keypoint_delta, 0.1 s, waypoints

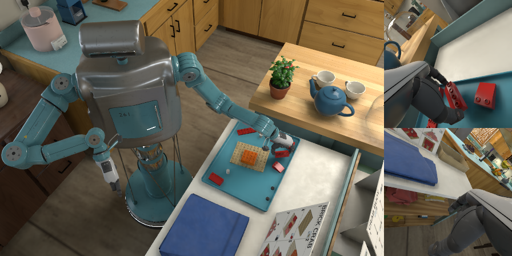R -367 1147 639, 0 100 0, 35 0 -94, 54, tips 15 0 124, 16 95 125, 6 43 74. L 342 1258 845, 1 100 0, -100 1 -7, 38, tips 15 -12 124, 15 -85 125, 6 -45 63. Base. Camera 2130, -4 78 62, 100 6 0

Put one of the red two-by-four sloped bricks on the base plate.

R501500500498500503501500495t500500500i500500500m500500500 L466490490522500531474500469t501484498i501516499m500500500 B500500500
